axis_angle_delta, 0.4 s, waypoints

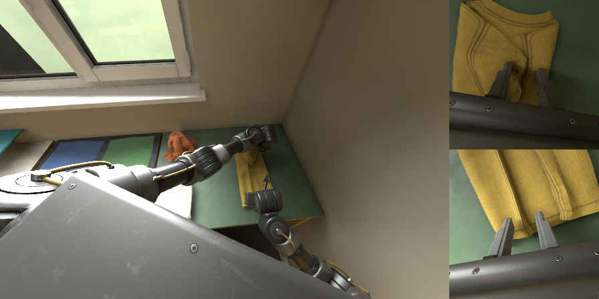R 382 -12 31, 30 15 -94, 28 -96 -6, 34. L 649 61 39, 27 22 -94, 48 -87 -7, 36. Base. Head 22 53. Camera 119 28 716, 56 23 -80, 37 -93 0

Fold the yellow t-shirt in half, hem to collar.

right position: 1.6 -2.7 0.3; rotation: -0.87 -0.50 -0.01 3.4
left position: 1.5 -2.7 0.3; rotation: -0.82 -0.57 -0.05 3.7
base: 0.0 0.0 0.0
head: -0.1 0.0
